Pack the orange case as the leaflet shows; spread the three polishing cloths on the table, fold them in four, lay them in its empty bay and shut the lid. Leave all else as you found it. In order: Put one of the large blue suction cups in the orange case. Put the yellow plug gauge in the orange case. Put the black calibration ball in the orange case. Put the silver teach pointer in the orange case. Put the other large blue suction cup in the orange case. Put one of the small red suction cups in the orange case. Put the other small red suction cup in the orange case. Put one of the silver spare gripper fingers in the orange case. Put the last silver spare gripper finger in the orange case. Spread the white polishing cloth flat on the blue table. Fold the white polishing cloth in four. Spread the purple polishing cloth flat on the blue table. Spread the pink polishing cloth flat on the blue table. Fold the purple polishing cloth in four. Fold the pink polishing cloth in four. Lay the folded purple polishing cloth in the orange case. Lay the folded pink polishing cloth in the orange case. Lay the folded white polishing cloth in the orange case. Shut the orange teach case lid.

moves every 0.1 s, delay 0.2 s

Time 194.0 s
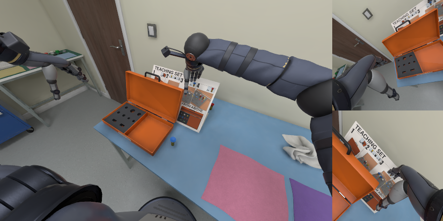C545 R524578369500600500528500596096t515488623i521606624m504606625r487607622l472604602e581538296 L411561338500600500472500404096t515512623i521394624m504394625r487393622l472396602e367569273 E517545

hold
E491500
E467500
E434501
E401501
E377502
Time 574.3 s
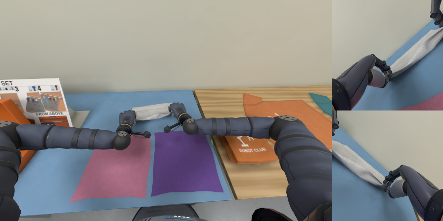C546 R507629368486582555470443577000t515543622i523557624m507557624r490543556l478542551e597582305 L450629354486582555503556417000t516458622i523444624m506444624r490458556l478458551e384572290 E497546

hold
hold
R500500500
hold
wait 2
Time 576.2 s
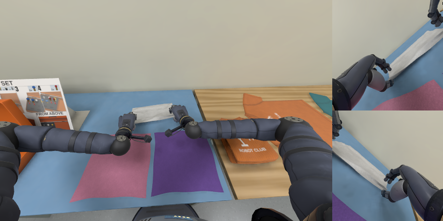C546 R508626361487586550470449580028t515526624i524568625m506568625r490540565l479539559e601580304 L452626347487585551504552414027t515474625i524432626m506432625r490460566l479461559e383571290 E497546

R498472506484500496500t500494500i500506500m500506500e492464512 L498472507484500496500t500506500i500494500m500494500
R497476511484500496500t500497500i500503500m500503500 L497475511484500496500t500503500i500497500m500498500
R497483511487500497500t500496500i500503500m500503500 L497483510487500497500t500504500i500496500m500496500
R497490507491500498500 L499490508491500498500
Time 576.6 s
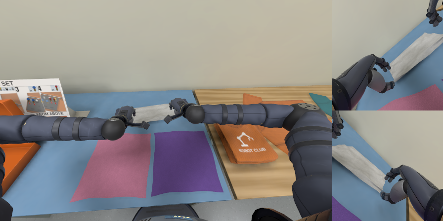C546 R509616360492595530467469589040t515520624i524574625m506574625r490540566l478539559e600567308 L452616346492595531506531405038t515480624i524426626m506426625r490460566l479461560e380561288 E497546

R499496503i500501500 L500496504
R500498501 L501498501499500499500
hold
hold
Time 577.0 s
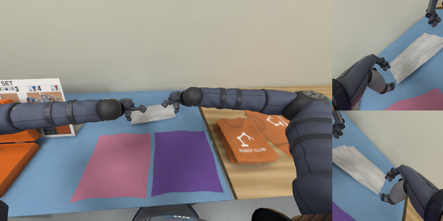C546 R508611362496598517466483593046t515516624i524577625m506577625r490540566l478539559e597560310 L452611349495598517507518402046t514483624i524423626m506422625r490460566l479461560e380556288 E497546

hold
R505500500499500500500 L501501501500502500500
R511499501498501500500 L502501503499505500500
R519498502497502500500 L504501505499508501500
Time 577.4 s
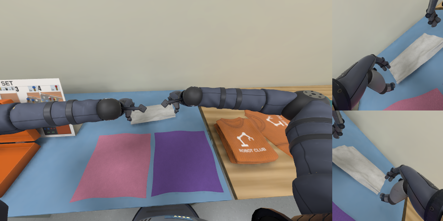C546 R508611362496598517466483593047t515516624i524577625m506577625r490540566l478539559e597560310 L452611349496598517507518402046t514484624i524423626m506422625r490460566l479461560e380556288 E497546

R525498502497503499500t500501500 L507501508499511501500t501501500
R532497502496504499500e519493487 L509501510498514500500e500495500
R537497503495505499500t500502500i500499500m500499500e522492484 L510502511497516500500
R540497503495505499500t500501500e522494483 L511502511498518501500
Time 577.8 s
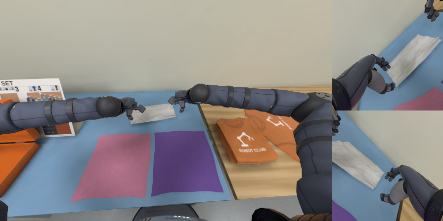C546 R517610363497599513469487594046t515516624i524577625m506577625r490540566l478539559e602559307 L454611351497599516493516401046t515484624i524423626m506422625r490460566l479461560e380556288 E497546

R539497503495505499500e520495482 L511502511498518501500i500499500m500499500e500498501
R535497503495505500500 L511502512498517500500e504497504
R529498502496504500500 L510502512497517500500
R522498502497503499500 L510502512497517500500
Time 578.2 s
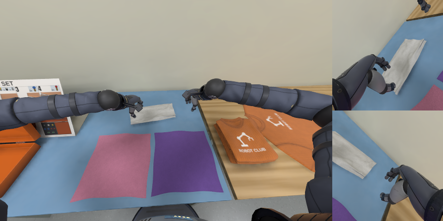C546 R533609364499600506477494597044t515517624i524577625m506577625r490540566l478539559e610557300 L459613356499599512468512406047t515484624i524422626m506422625r490460566l479461560e380554288 E497546

R515498501498502499500 L511501512498517500500t500501500
R508499501 L510502512498518500500
L510502512498518500500
R500500500 L510502512498517501500
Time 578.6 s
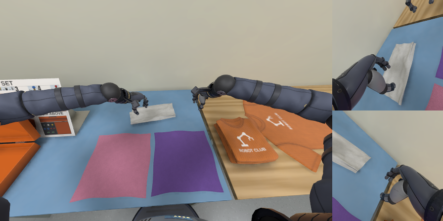C546 R542608365499600502480498598044t515517624i524577625m506577625r490540566l478539559e615556295 L463613361502600508445508417048t515485624i524422626m506421625r490460566l479461560e383552291 E497546

L511503512498517501500i500499500m500499500
L511504511498517500500
L511506511498518500500
L510510510499518501500e516512513
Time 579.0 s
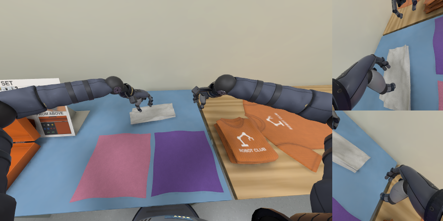C546 R542608365499600502480498598044t515517624i524577625m506577625r490540566l478539559e615556295 L468614366502600504426504433049t515485624i524421626m506421625r490460566l479461560e389553296 E497546

L510513509499518501500
L509516508500518501500
L509518507500517501500
L508516506500515501500
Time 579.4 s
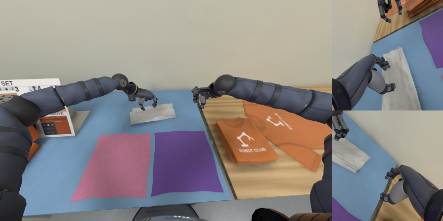C546 R542608365499600502480498598044t515517624i524577625m506577625r490540566l478539559e615556295 L472619370502600501411502455049t515485624i524421626m506420625r490460566l479461560e396558302 E497546

L507513505500513501500
L505510504500510500500
L504509503500507500500
L502513502
